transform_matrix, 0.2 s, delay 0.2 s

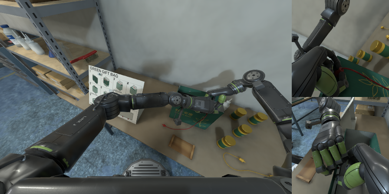R 384 -337 974, -50 27 -82, 47 88 -1, 11, tips 10 29 123, 15 67 125, 6 43 73, -9 40 65, -21 40 58. L 373 -334 962, 22 -64 -74, 41 75 -52, 2, tips 21 -34 105, 20 -57 107, 6 -45 63, -10 -43 56, -22 -42 51. Base. Head 0 50. Camera 100 -4 1412, 64 0 -77, 0 -100 0
right matrix: -0.722 0.473 -0.505 0.384 0.391 0.881 0.266 -0.337 0.571 -0.005 -0.821 0.974; gripper: 0.011; thumb: 0.010 0.029 0.123; index: 0.015 0.067 0.125; middle: 0.006 0.043 0.073; ring: -0.009 0.040 0.065; little: -0.021 0.040 0.058
left matrix: -0.886 0.406 0.225 0.373 0.181 0.748 -0.638 -0.334 -0.427 -0.524 -0.736 0.962; gripper: 0.002; thumb: 0.021 -0.034 0.105; index: 0.020 -0.057 0.107; middle: 0.006 -0.045 0.063; ring: -0.010 -0.043 0.056; little: -0.022 -0.042 0.051
base: 0.000 0.000 0.000
head: -0.001 0.871

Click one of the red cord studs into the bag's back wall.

right matrix: -0.720 0.464 -0.516 0.378 0.379 0.886 0.268 -0.334 0.581 -0.002 -0.814 0.971; gripper: 0.013; thumb: 0.015 0.027 0.124; index: 0.015 0.066 0.125; ring: -0.009 0.041 0.064
left matrix: -0.886 0.401 0.233 0.383 0.172 0.751 -0.637 -0.335 -0.430 -0.525 -0.735 0.963; gripper: 0.000; thumb: 0.019 -0.042 0.102; index: 0.021 -0.048 0.103
head: 0.000 0.871
